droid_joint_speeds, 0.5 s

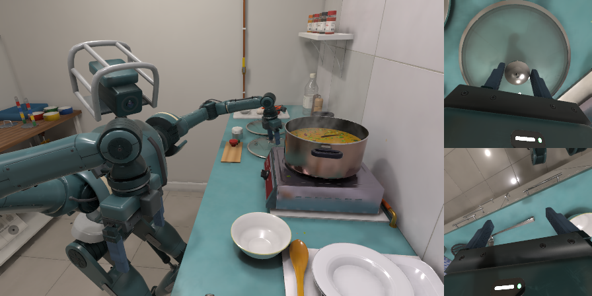R joints -1 120 28 111 -52 101 -147, 325 -347 1046, 0 0 -100, 0 100 0, 110. L joints 99 80 -86 83 82 -93 -139, 449 563 899, 16 12 -98, 63 -78 1, 54. Torso joints 249. Base. Camera 603 -660 1411, -30 86 -41, 95 32 -3

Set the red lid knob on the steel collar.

[0.00, 0.00, 0.00, 0.00, 0.00, 0.00, 0.00, 0.00, 0.05, 0.00, 0.04, 0.01, 0.00, -0.09, 0.00, 0.44, 0.000, 0.000, 0.000, 0.000]
